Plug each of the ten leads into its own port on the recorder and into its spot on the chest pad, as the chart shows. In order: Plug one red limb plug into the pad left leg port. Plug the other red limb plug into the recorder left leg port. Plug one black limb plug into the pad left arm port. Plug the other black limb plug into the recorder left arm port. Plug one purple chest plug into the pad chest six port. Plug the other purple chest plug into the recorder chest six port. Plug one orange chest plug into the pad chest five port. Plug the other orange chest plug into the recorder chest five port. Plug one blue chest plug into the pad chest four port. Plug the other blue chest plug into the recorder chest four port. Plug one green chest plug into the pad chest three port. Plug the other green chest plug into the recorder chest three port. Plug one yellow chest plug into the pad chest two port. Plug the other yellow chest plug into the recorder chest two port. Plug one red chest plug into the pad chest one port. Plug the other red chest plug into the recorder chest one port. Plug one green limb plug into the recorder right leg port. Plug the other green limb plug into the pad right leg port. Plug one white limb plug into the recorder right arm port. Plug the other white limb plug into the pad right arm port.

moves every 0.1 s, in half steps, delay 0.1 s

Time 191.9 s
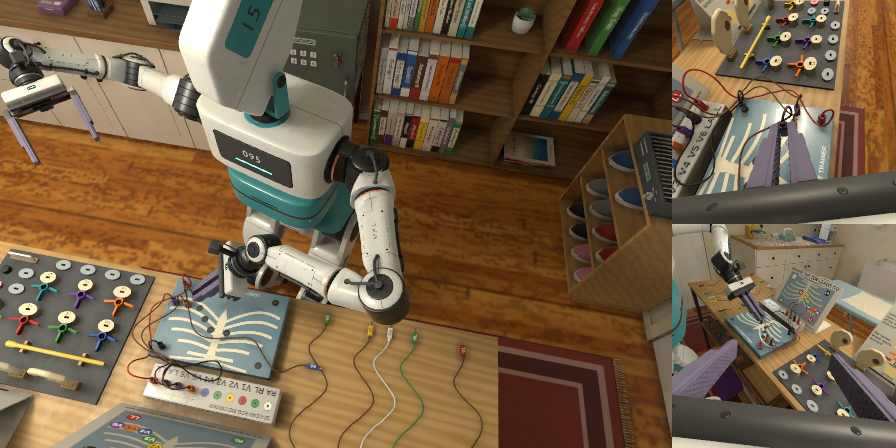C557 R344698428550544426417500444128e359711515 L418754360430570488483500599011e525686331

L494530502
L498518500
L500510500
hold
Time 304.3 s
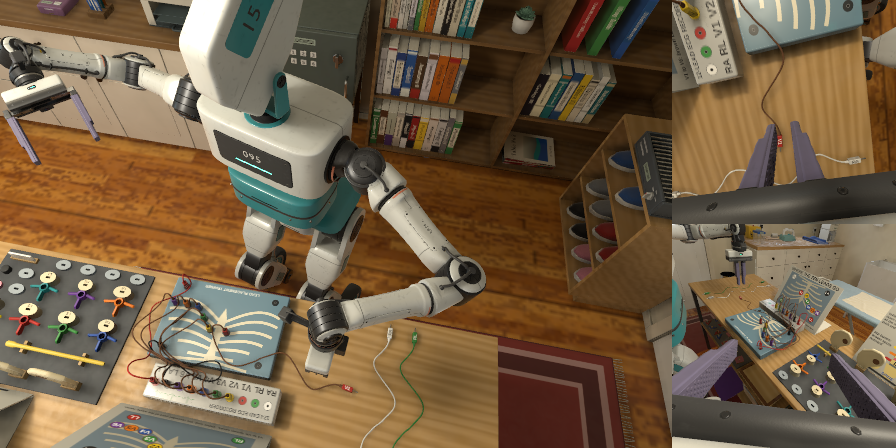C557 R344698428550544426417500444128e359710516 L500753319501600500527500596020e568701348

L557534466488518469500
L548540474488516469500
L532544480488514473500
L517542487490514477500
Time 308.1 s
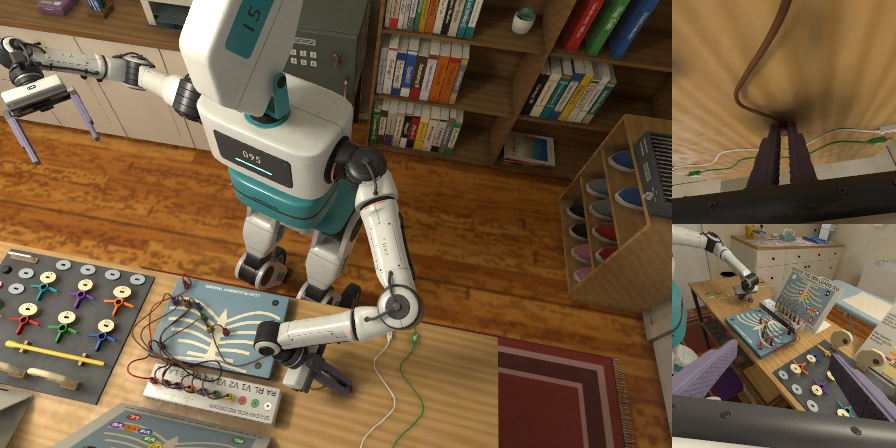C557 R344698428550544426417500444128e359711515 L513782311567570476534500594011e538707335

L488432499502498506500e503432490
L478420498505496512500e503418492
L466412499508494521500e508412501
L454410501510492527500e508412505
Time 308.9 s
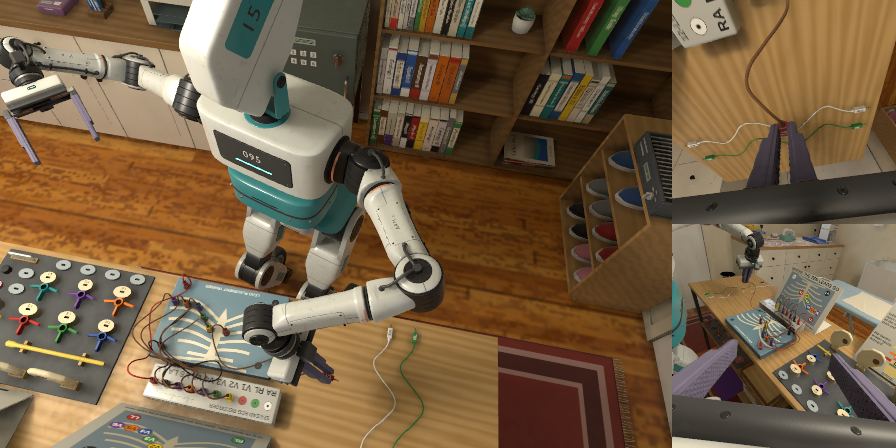C557 R344698428550544426417500444128e359711516 L500749311545589487528500596011e542675335

L434422501509492535500
L423436508507492535500
L411448513507492535500
L398460516507492535500
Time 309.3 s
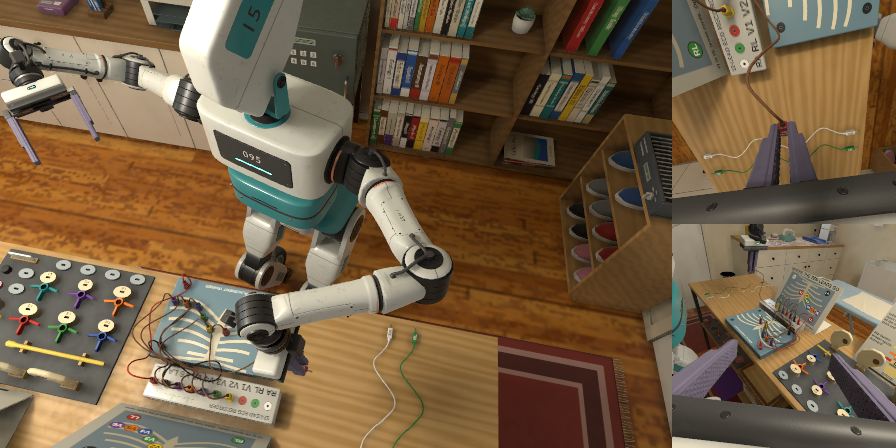C557 R344698428550544426417500444128e359711515 L485732312521598495522500598011e543670337

L394468520507492535500e472488496
L392470522505494535500e474492496
L390472522505492536500
L396486518505492536500
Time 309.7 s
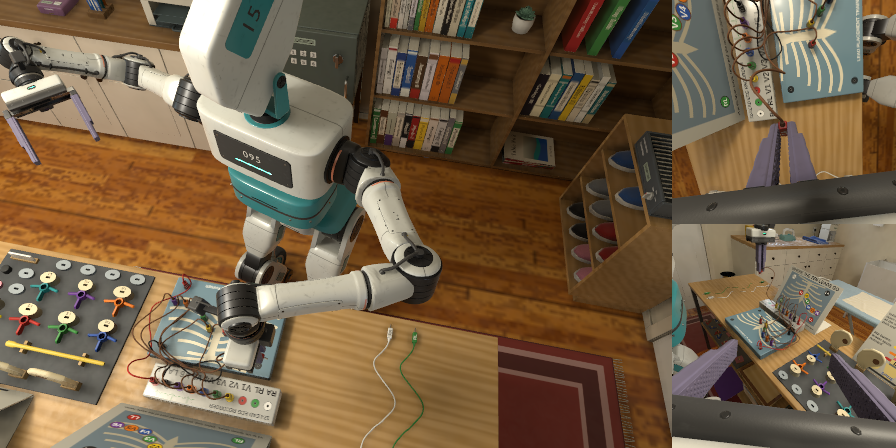C557 R344698428550544426417500444128e359710515 L462724316495600501516500599011e536668336

L407502513503492536500
L423528506503492536500
L442552500503492536500
L471562484503492536500
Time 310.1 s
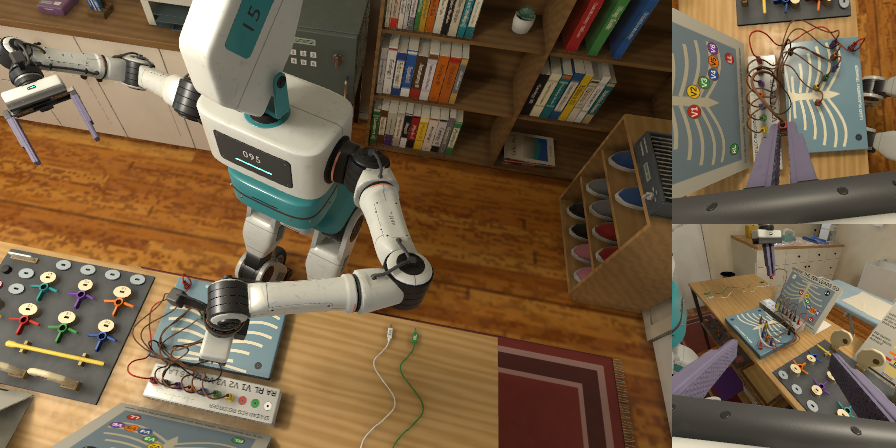C557 R344698428550544426417500444128e359710515 L441724319469595503510500599011e534673334

L500560470503492536500
L530552454501492536500
L550542444499492536500
L554538446500494530500
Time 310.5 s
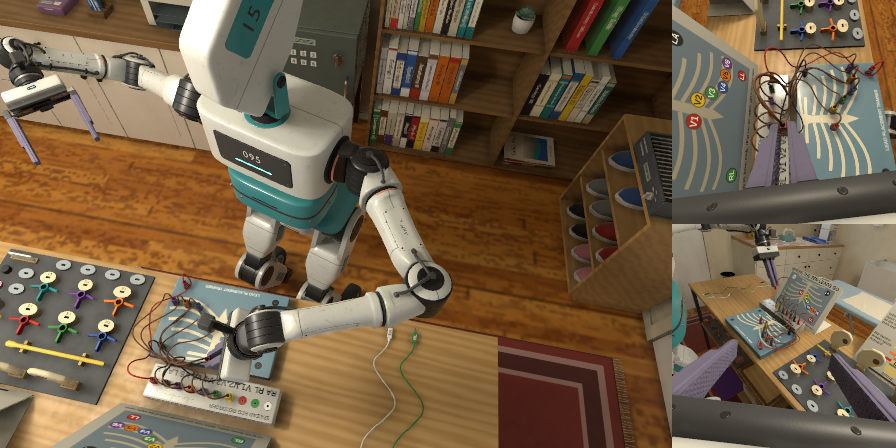C557 R344698428550544426417500444128e359711515 L440736313445583503504500600011e548685336

L547538455500496524500
L532542470501496516500
L519548483499498508500
L511552493
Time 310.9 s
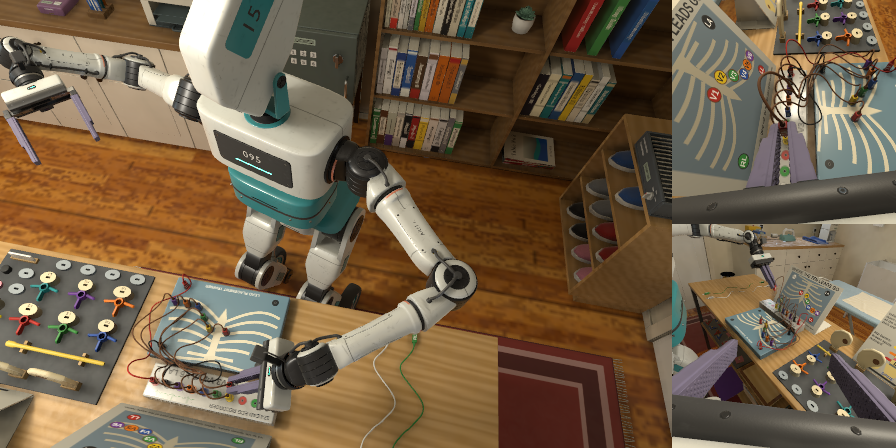C557 R344698428550544426417500444128e359711516 L450745304430571501501500600011e561694342

L504552498500500500500
L502546500
L502540500
L502528500
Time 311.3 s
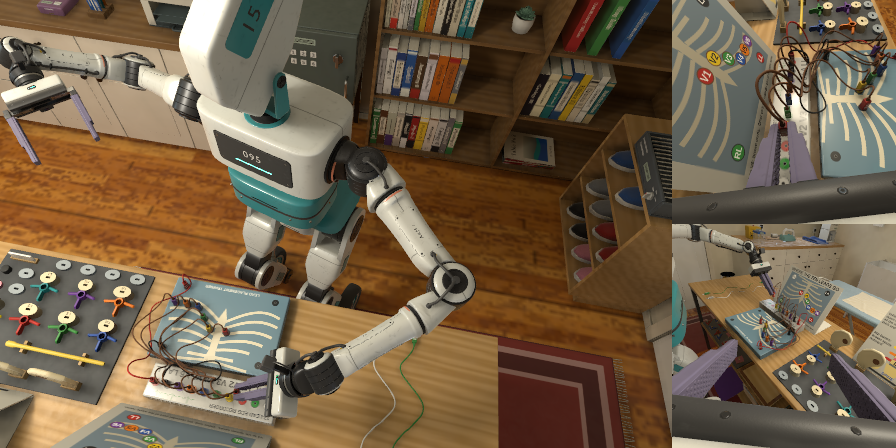C557 R344698428550544426417500444128e359711516 L451756303429571500501500600011e561698343

L502518500
L502508500
hold
hold
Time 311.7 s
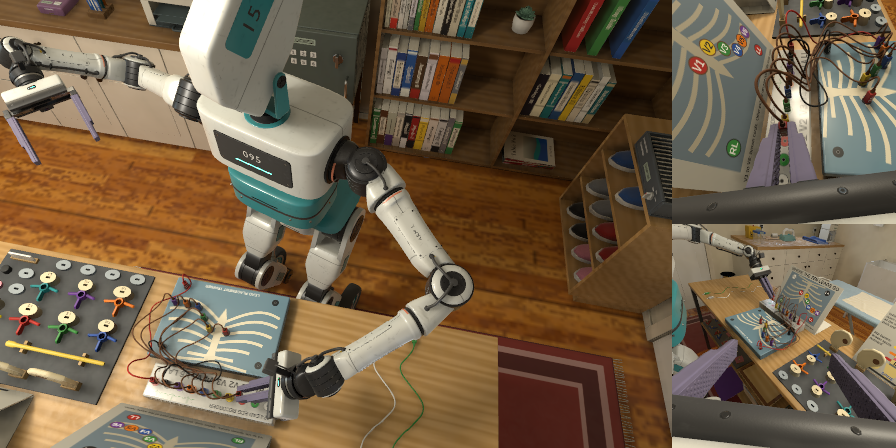C557 R344698428550544426417500444128e359711516 L452760303429571500501500600011e561700343

L500500500
hold
L500504498
L502510496500500502500
L504516496
L504518496
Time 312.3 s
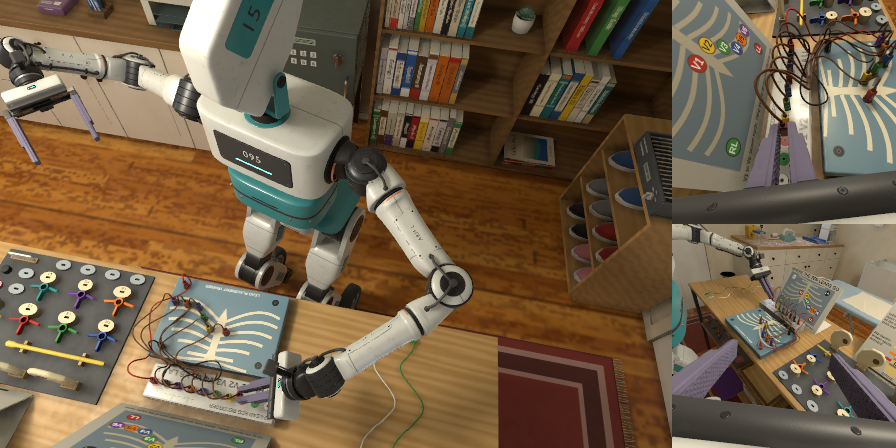C557 R344698428550544426417500444128e359711516 L452761303429570500501500600011e561700343

L500516496
L496514498
L494512500
L496512502
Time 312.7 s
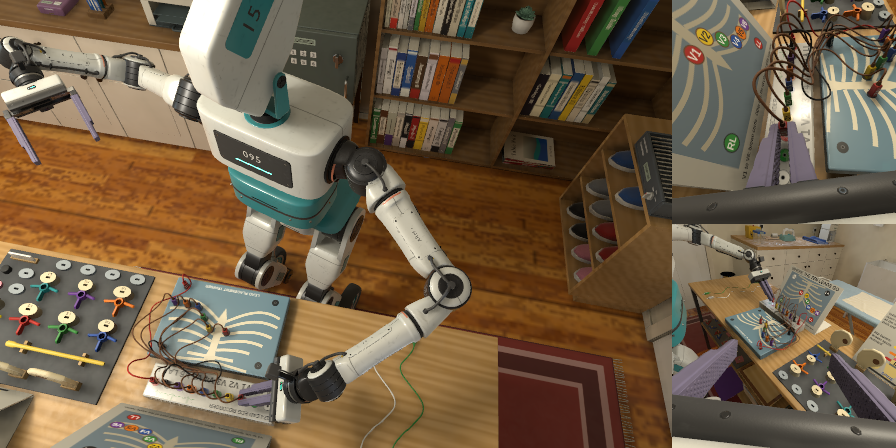C557 R344698428550544426417500444128e359711515 L452764302429570500500500600011e561702343

L498516500
L500518500
L500522500
L500526500
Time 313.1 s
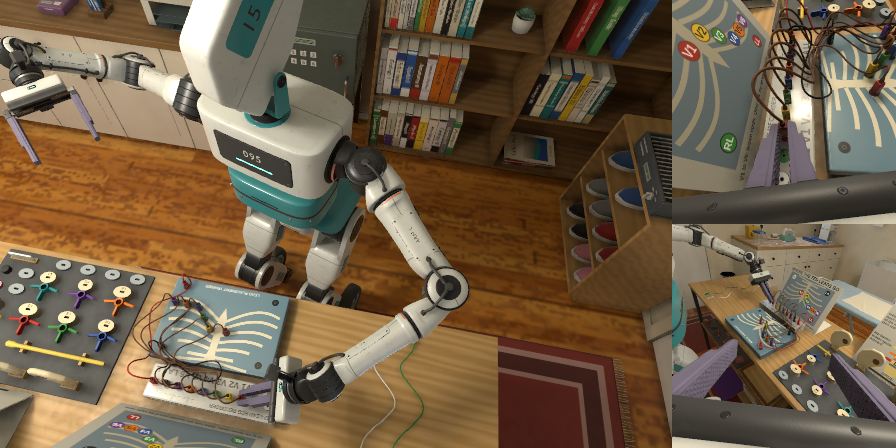C557 R344698428550544426417500444128e359710515 L451767302428570500501500600011e560703343

L500526500
L500526500
L500520500
hold
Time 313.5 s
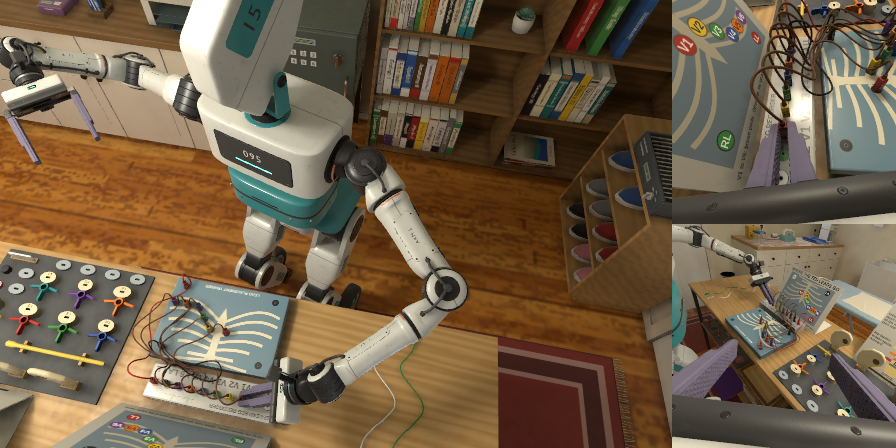C557 R344698428550544426417500444128e359711516 L451769302428569500501500600011e560704343

hold
L502506500
L502496500
L500494500
hold
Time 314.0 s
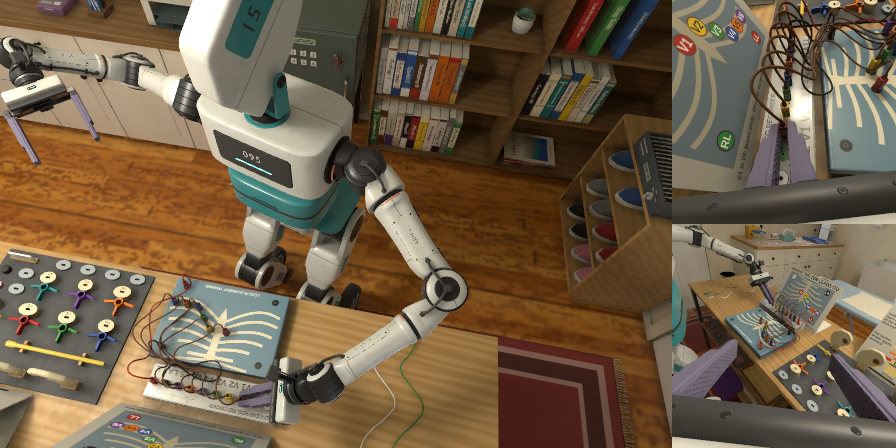C557 R344698428550544426417500444128e359711516 L451769302428570500501500600011e560704343

hold
hold
L502498500
L502500500500500502510
L502502500500500502509
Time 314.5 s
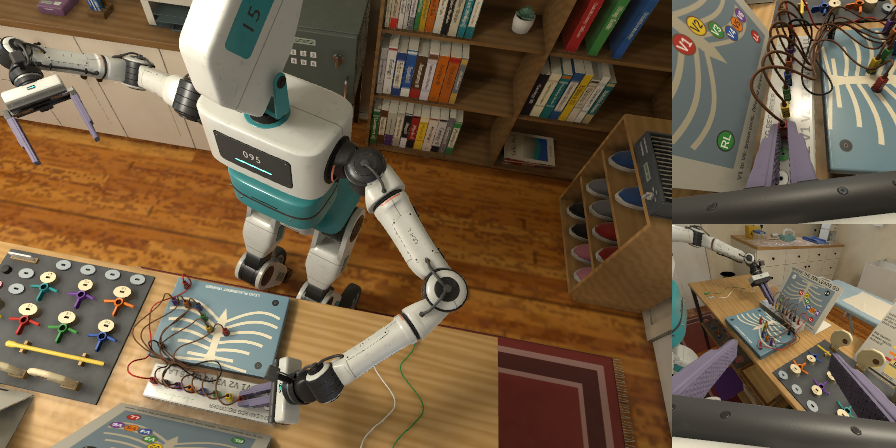C557 R344698428550544426417500444128e359710515 L451769302429570500501500600011e560704343

hold
hold
L500502500
hold
hold
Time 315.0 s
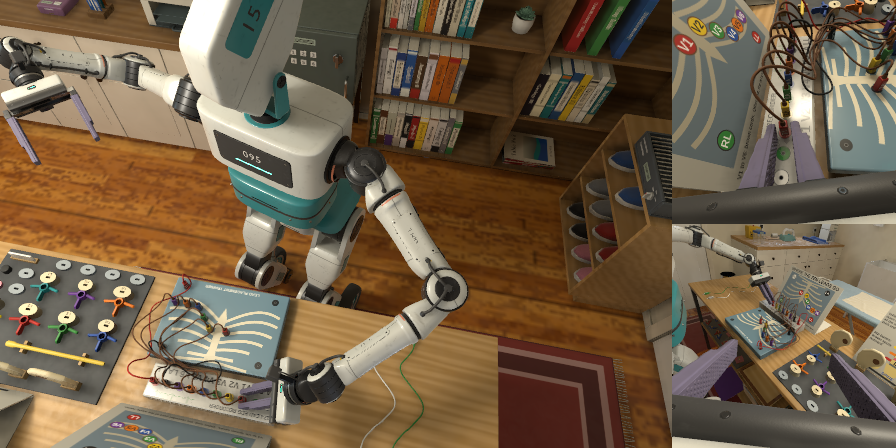C557 R344698428550544426417500444128e359710515 L451769302428570500500500600020e560704343

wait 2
L504496500
L510490501
L518480499
L526474500500500498500
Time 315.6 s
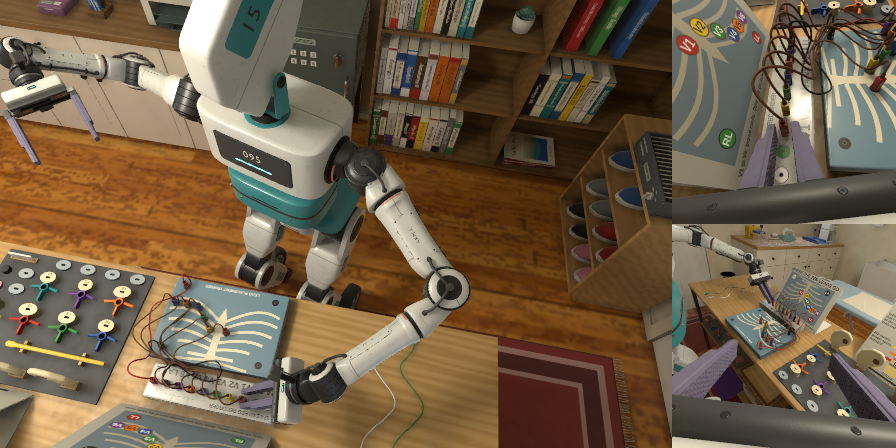C557 R344698428550544426417500444128e359711516 L453768302428570500500500600020e561704344

L532466500
L534456501
L532444500
L528432502e525466514
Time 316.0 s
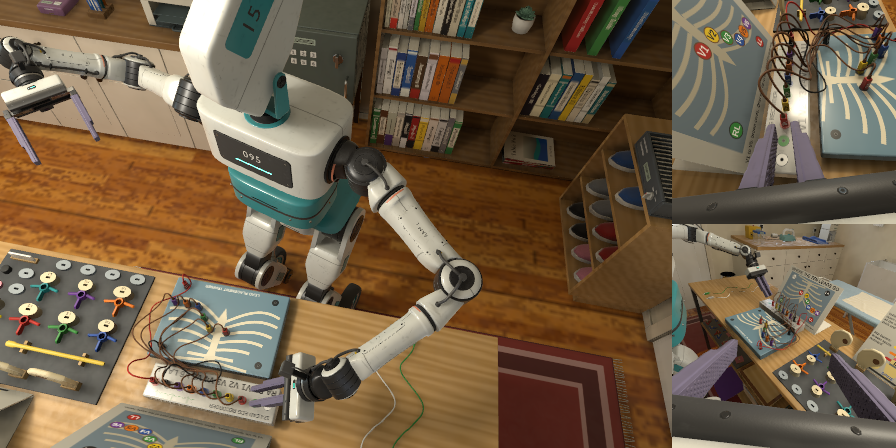C557 R344698428550544426417500444128e359711515 L460759302429570500500500600020e566700346

L524420502502500498500e517466509
L522414502502498496500
L528428506500494494500
L537446509501490490500
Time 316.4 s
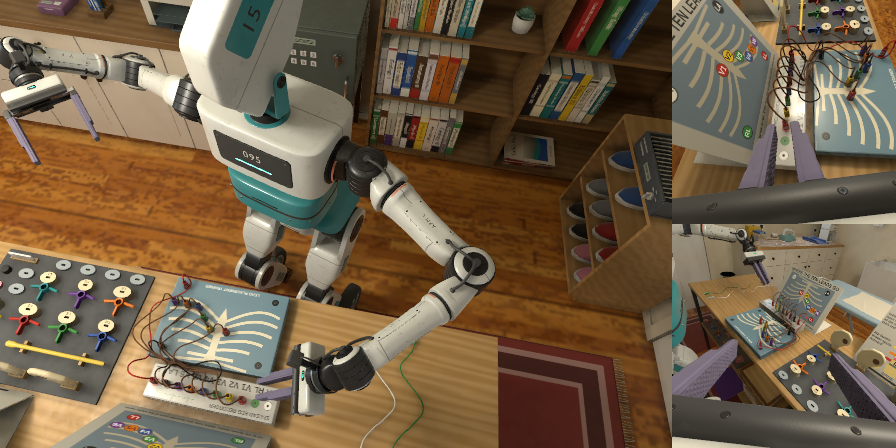C557 R344698428550544426417500444128e359711515 L465742302430571499499500600020e571694349

L549472514501484482500
L559494518502478476500
L564506523504476474500
L568508523506476474500
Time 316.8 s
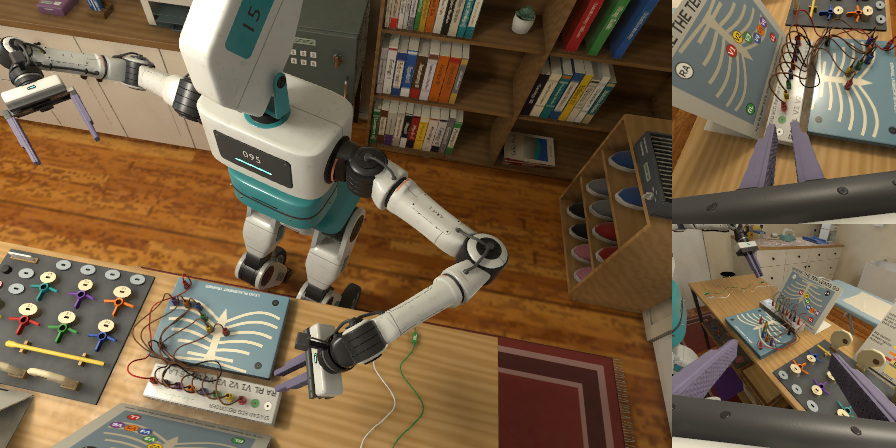C557 R344698428550544426417500444128e359711515 L477737306442581491485500599020e577690354

L568510523508476475500
L568510525508476475500
L568508525508476475500
L568508525510476475500
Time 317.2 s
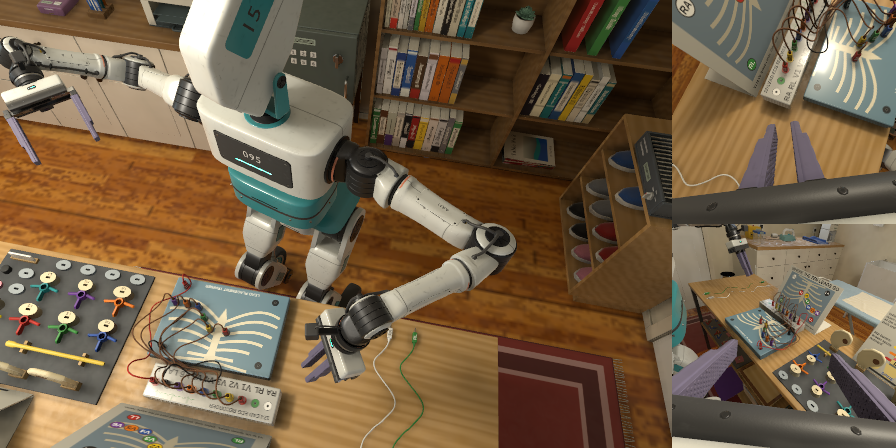C557 R344698428550544426417500444128e359711515 L492739311460591486466500594020e581688360

L568510527512476475500
L568510527514476475500
L568510529514476477500
L568512529514476477500
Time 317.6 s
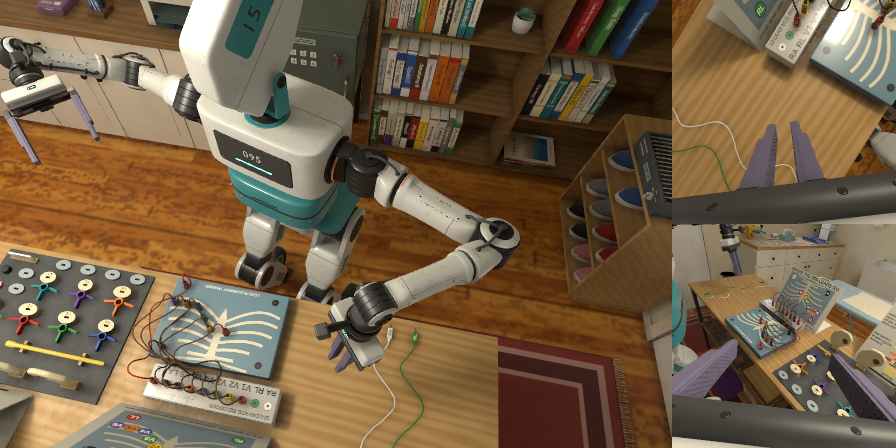C557 R344698428550544426417500444128e359711515 L507741317480597489449500586020e584688363

L568516529516474477500
L566520529518474477500
L564524529518476479500
L564526531519476481500
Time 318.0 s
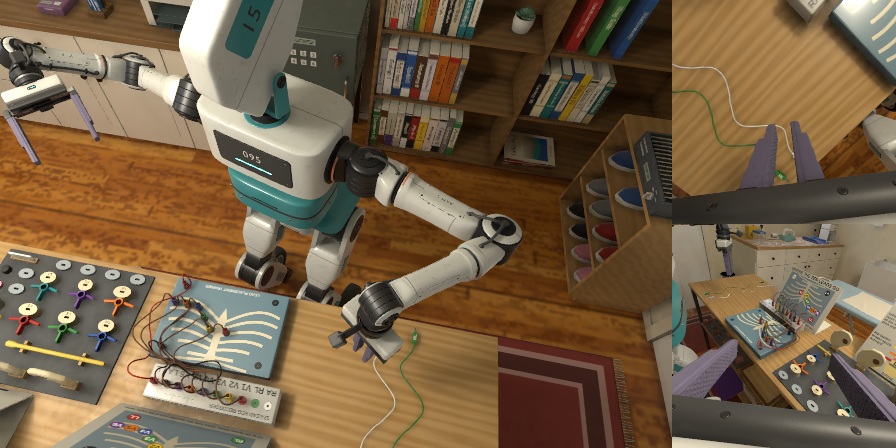C557 R344698428550544426417500444128e359711515 L522745323498600498434500575020e586688365

L564526531519474481500
L564524531521474482500
L562524531521476482500
L560524533521476484500
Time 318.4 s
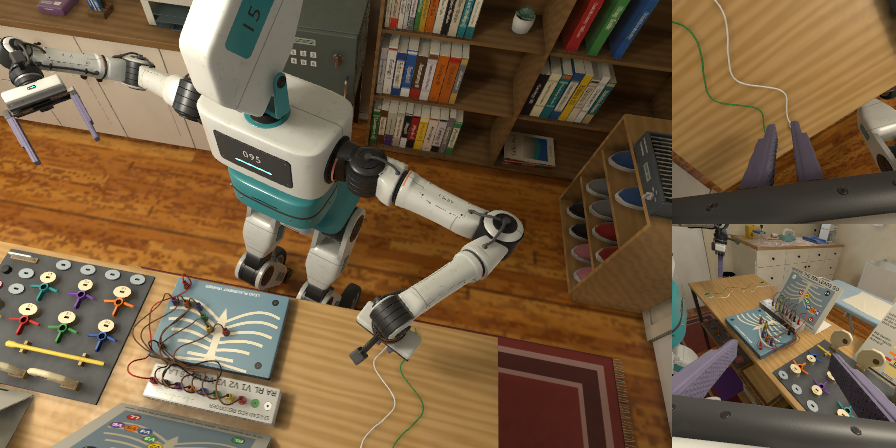C557 R344698428550544426417500444128e359711515 L536750330510599514420499560020e587689368

L560524533523476486500
L562522533523476486500
L560522533523476488500
L554524530523474488500
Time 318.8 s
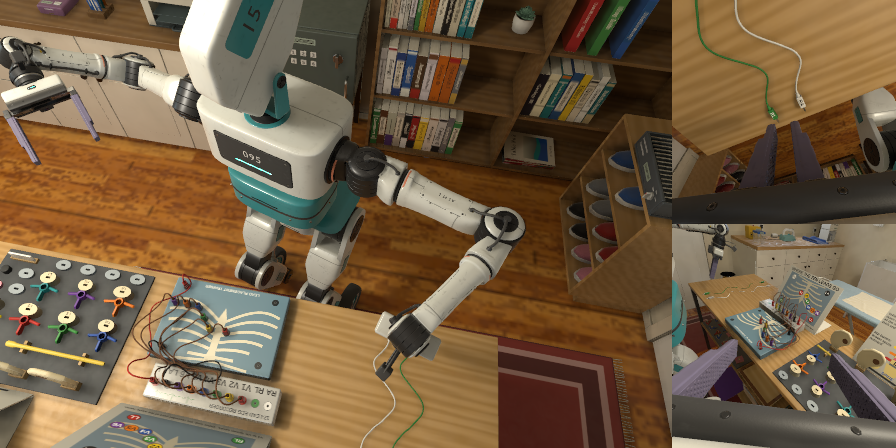C557 R344698428550544426417500444128e359711515 L549755337516593533410500544020e589689370

L546530528525474490500
L534536523525476492500
L519540515523480492500
L507540509519482493500
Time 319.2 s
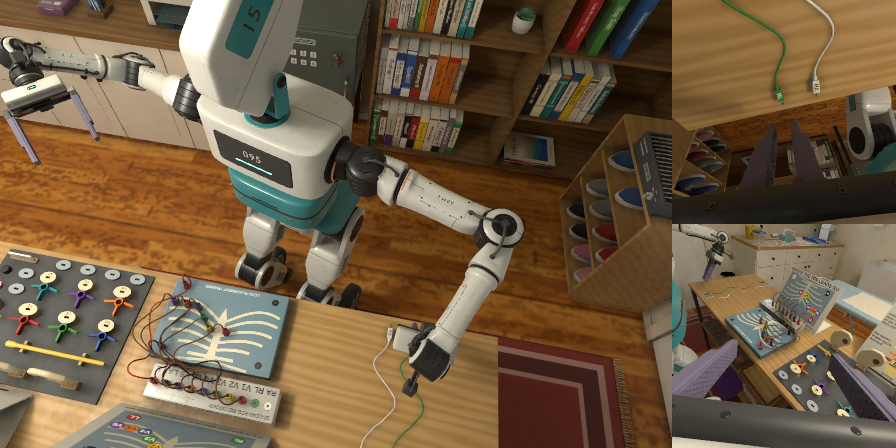C557 R344698428550544426417500444128e359711515 L559762343514584553404499526020e589690370

L502530504512486495500
L500520502506492498500
L498510500502498500500
hold
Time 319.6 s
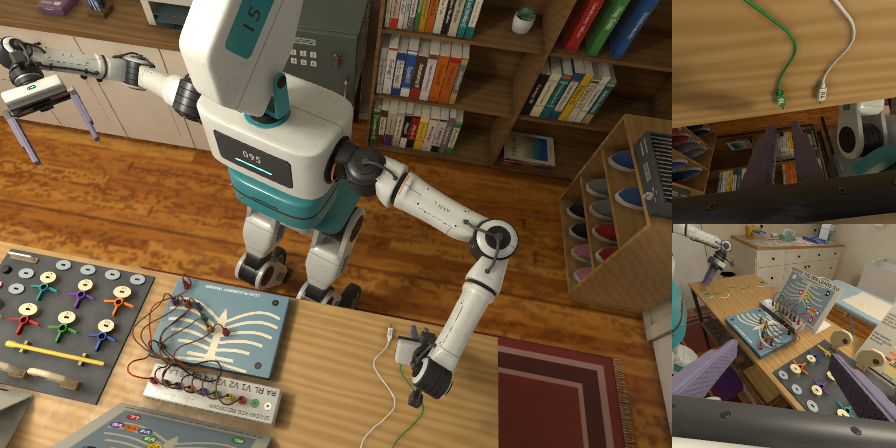C557 R344698428550544426417500444128e359711515 L559768344511578561402500518020e586692366

L500500500
hold
L500502500500500500500
L500512500504498498500
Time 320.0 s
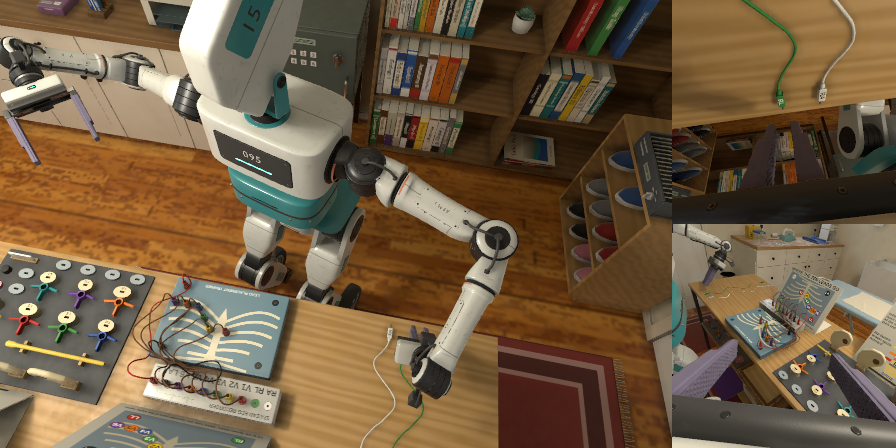C557 R344698428550544426417500444128e359711515 L559768344511578561402500518020e585692365

L500524500508498499500
L500538500512498499500e478510468
L502548500514498497500
L500544500510498497500
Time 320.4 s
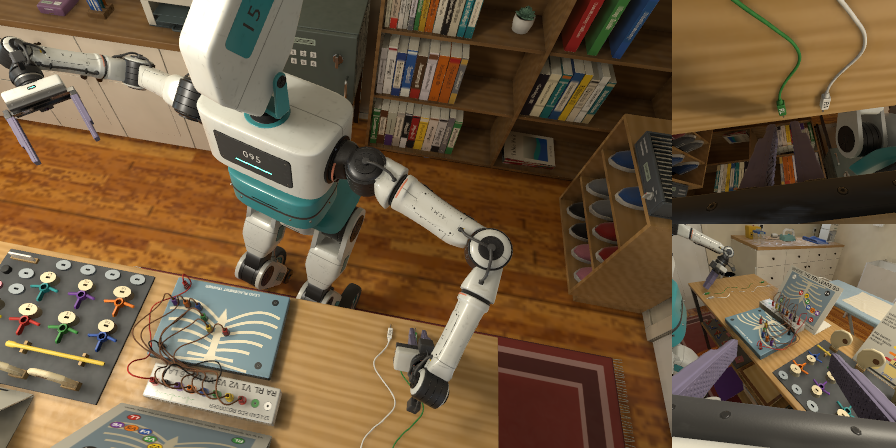C557 R344698428550544426417500444128e359710515 L559775344511573567401500516020e582694361

L500536502
L500524500500500500500
L500516500
hold
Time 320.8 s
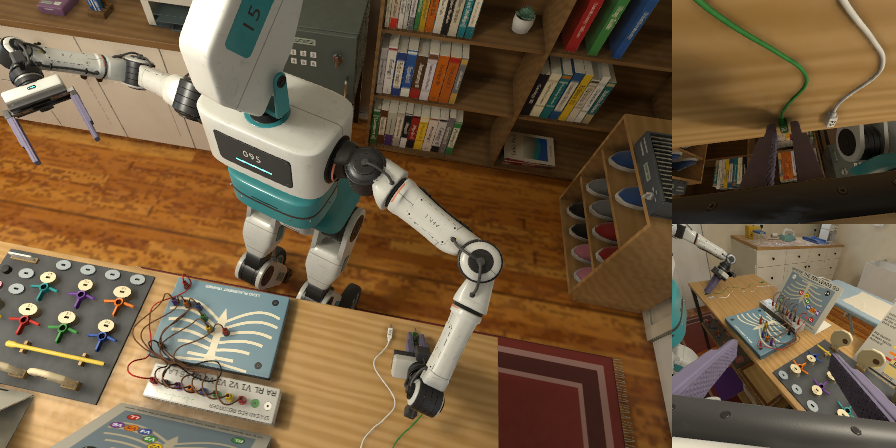C557 R344698428550544426417500444128e359710516 L559782344511571570401500516020e578697357

hold
L500500500500500500480
hold
hold
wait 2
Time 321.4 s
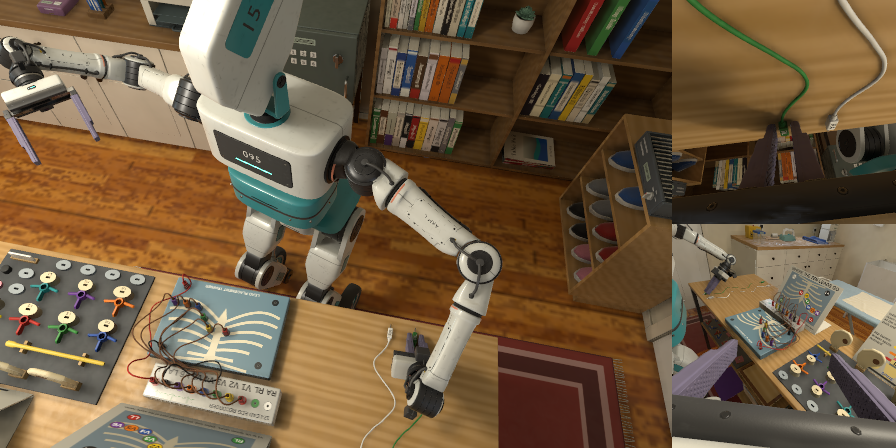C557 R344698428550544426417500444128e359710516 L559782344511571570401500516020e578697356

hold
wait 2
L502488502
L502474506
L501452512
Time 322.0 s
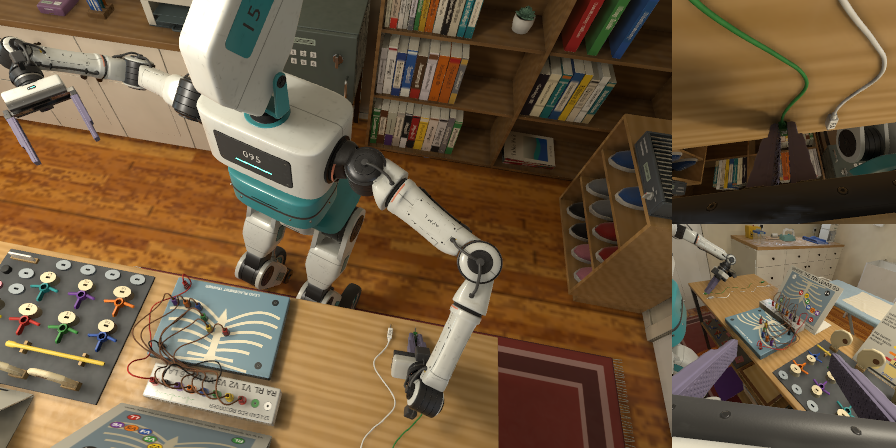C557 R344698428550544426417500444128e359710516 L559781344511571570401500516011e578697357

L503434514
L501420512496502502500
L500420506492504501500
L500442502494504502500
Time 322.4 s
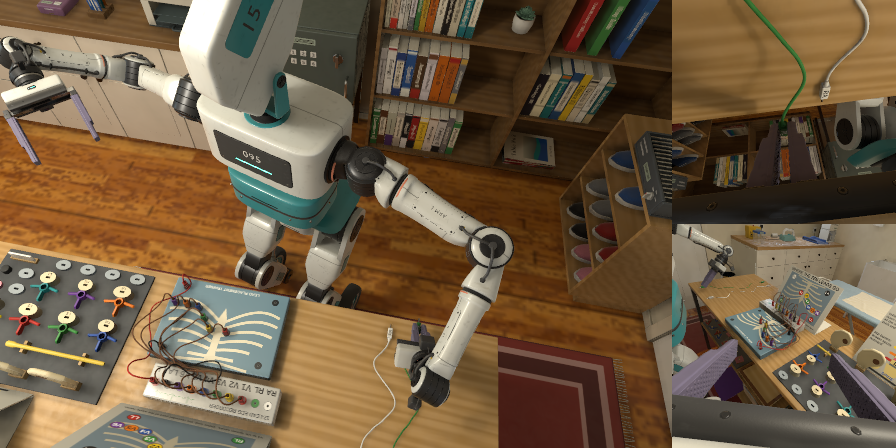C557 R344698428550544426417500444128e359710516 L559768347511572568401500516011e584692363

L498468498496502502500
L498482496496502502500
L496484494496504502500
L496484494494504502500
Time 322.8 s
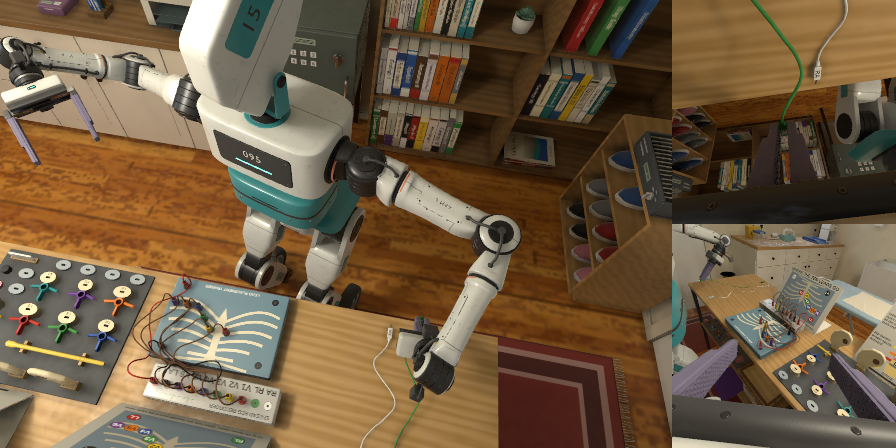C557 R344698428550544426417500444128e359710516 L559759347512576564402500519011e587690367

L498484496494502502500
L500484496494502502500
L498482494496502502500e504498506
L495472488490506503500e505494510
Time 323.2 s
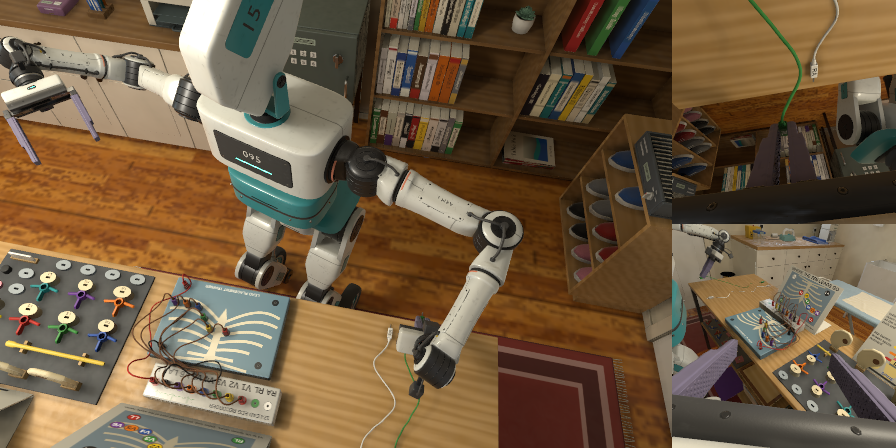C557 R344698428550544426417500444128e359710516 L559755346513579560402500521011e588690369

L492450477480510504500
Re498506498 L490434469471514506500e508454521
L488430467469516510500
L485406457463520511500
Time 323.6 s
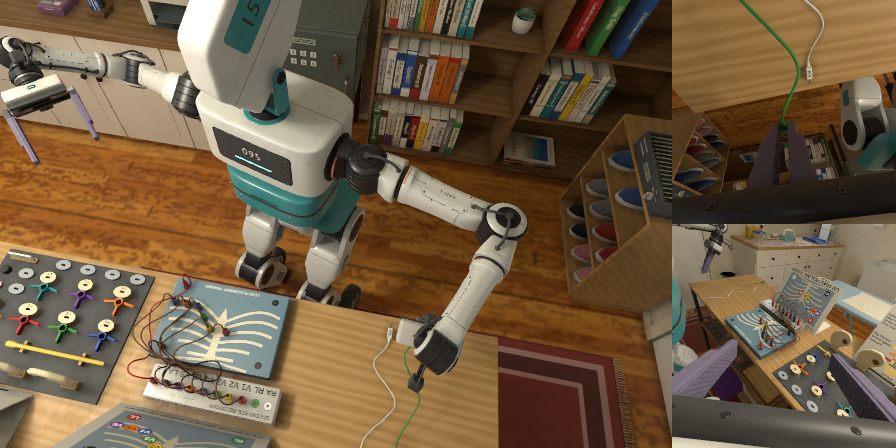C557 R344698428550544426417500444128e360710516 L557748342513586549403500526011e589687372

L480380446455524515500e508430531
L478382448455524515500e506428533
L477394454459522515500e503430536
L481416464467518516500e503440540
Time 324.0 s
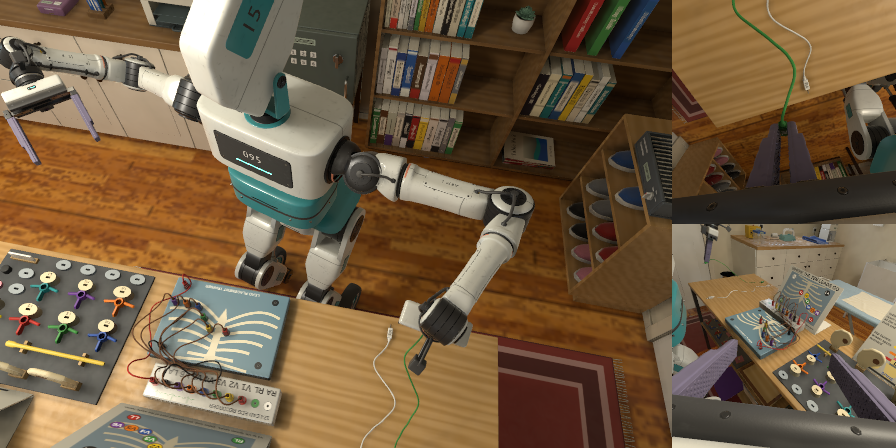C557 R344698428550544426417500444128e359711515 L555730334510596526408500538011e591677377

L484426469471514516500e501444544
L484422471473514518500e498442548
L484422473473516518500e496446550
L484422473471516518500e499466544
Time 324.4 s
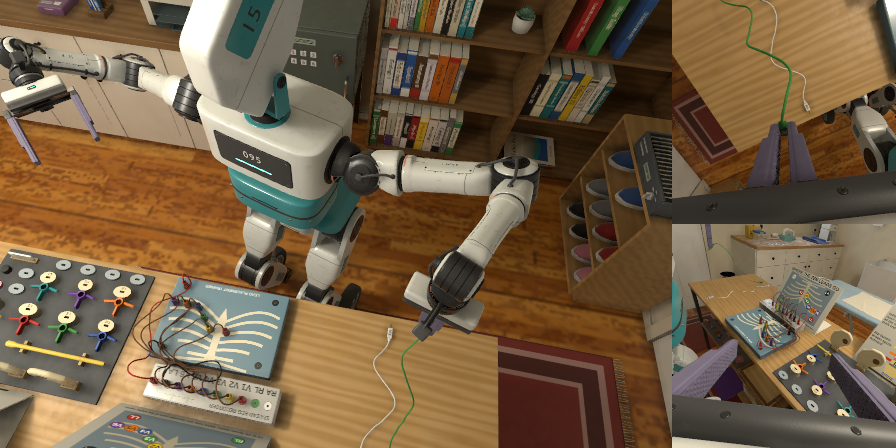C557 R344698428550544426417500444128e359711515 L551713327501600502413500550011e591664386

L484420475473514518500e504490530
L484418475472514520500
L484420475474516520500
L484420475474516520500
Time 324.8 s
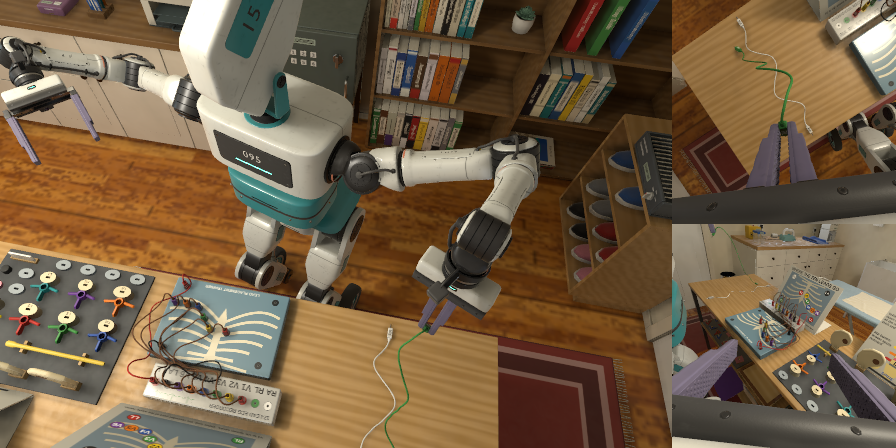C557 R344698428550544426417500444128e359711515 L547695321486597481420500559011e591660393

L482420477474514522500
L482418479476514522500
L482418477476516522500
L482422479478516522500
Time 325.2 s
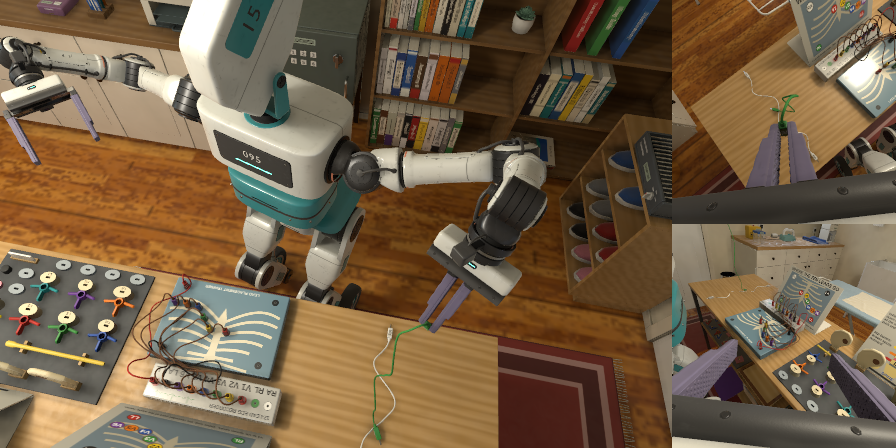C557 R344698428550544426417500444128e359711515 L544677316468589466427500568011e592662393

L485430481480512521500
L487442485485510517500
L491460489489506511500
L494478494493504508500
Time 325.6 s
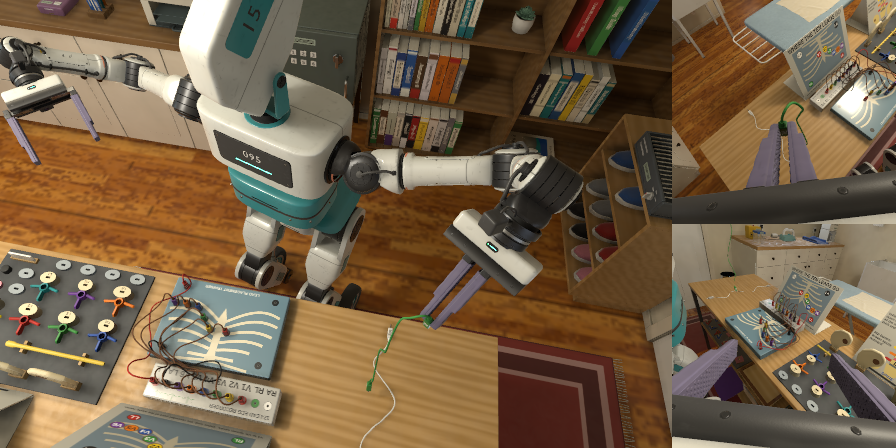C557 R344698428550544426417500444128e359711515 L540662312452577459435499576011e592663390

hold
hold
hold
hold
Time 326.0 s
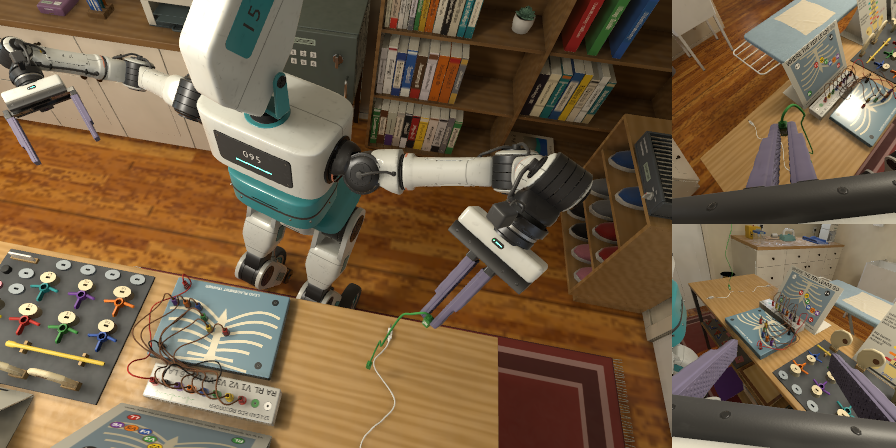C557 R344698428550544426417500444128e359711515 L540659312448574457436500577011e592663389

hold
hold
hold
hold
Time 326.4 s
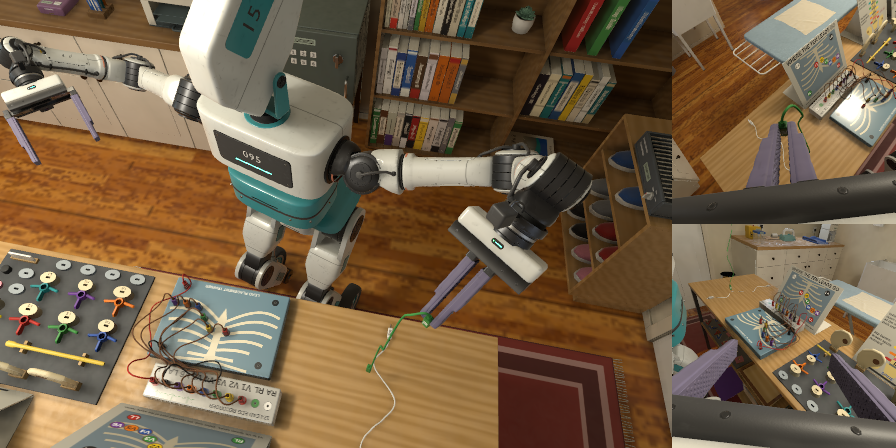C557 R344698428550544426417500444128e359711515 L540659312448574457436500577011e592663390

hold
hold
hold
hold
